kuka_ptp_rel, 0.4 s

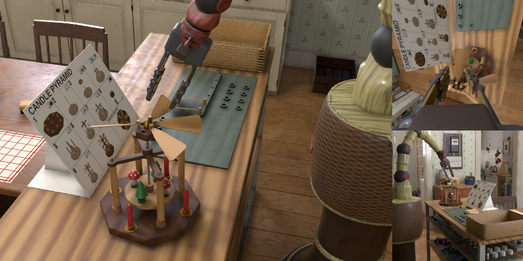R joints -37 9 23 90 -18 39 137, 597 353 324, 40 5 -92, -92 -2 -40, 44. Torso joints 310. Base. Camera 308 1301 907, 17 -80 -57, -97 -22 2

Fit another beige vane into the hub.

PTP_REL {A1 6.79, A2 -4.28, A3 0.25, A4 5.14, A5 9.45, A6 -4.61, A7 -23.11}
